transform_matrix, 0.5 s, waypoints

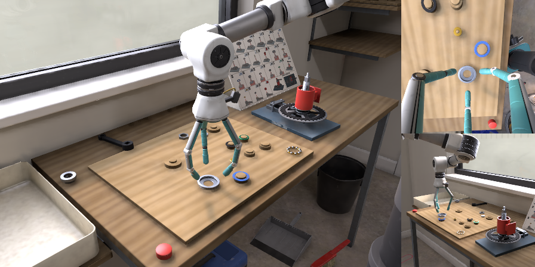R 408 -220 59, 0 0 -100, -55 83 0, 67, tips 0 -40 199, 35 19 199, -35 20 200. Base. Camera 168 462 532, 32 -83 -46, -93 -36 0
matrix: -0.834 -0.552 -0.003 0.408 -0.552 0.834 0.000 -0.220 0.003 0.001 -1.000 0.059; gripper: 0.067; thumb: 0.000 -0.040 0.199; index: 0.035 0.019 0.199; middle: -0.035 0.020 0.200
base: 0.000 0.000 0.000

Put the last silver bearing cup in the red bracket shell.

matrix: -0.834 -0.552 -0.003 0.410 -0.552 0.834 -0.001 -0.222 0.003 0.001 -1.000 0.023; gripper: 0.068; middle: -0.036 0.020 0.200
